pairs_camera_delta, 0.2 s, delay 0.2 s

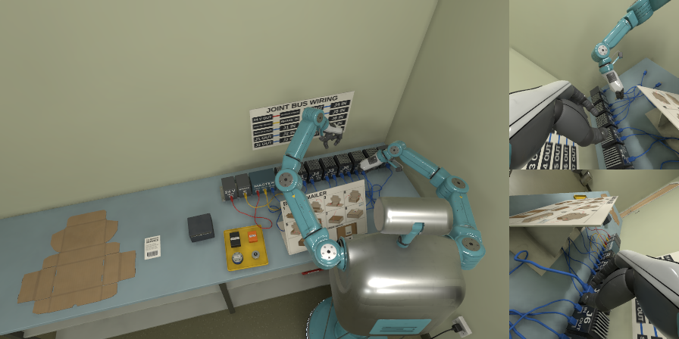R 550 14 1614, 1 41 91, -99 16 -6, 4, tips 15 32 124, 16 57 125, 7 44 63. L 345 -112 1429, 5 64 77, -92 33 -22, 16, tips 15 -25 124, 15 -69 125, 7 -44 74. Base. Camera 1492, -5 -63 -78

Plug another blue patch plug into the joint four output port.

R: position x=+8 y=+11 z=+17 rotation rx=-0.2 ry=+0.2 rz=-0.1 grip=-4 thumb thumb_x=+2 thumb_y=+18 thumb_z=-6 index index_x=+3 index_y=-17 index_z=-7 middle middle_x=+0 middle_y=+0 middle_z=+0 | L: position x=+0 y=+0 z=+0 rotation rx=+0.7 ry=-1.2 rz=-0.8 thumb thumb_x=+0 thumb_y=+0 thumb_z=+0 index index_x=+0 index_y=-1 index_z=+0 middle middle_x=+0 middle_y=+0 middle_z=+0 | base forward=+0 left=+0 turn_left=+0.0
